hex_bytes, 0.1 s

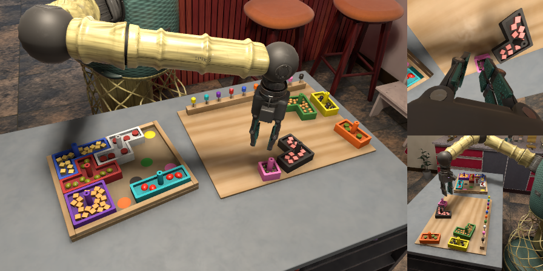R 170 626 655, -1 100 0, 95 1 -32, 32. Base. Camera 748, 1 69 73, 100 -2 0

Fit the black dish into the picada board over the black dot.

8AE92880280080D77AB69800800800
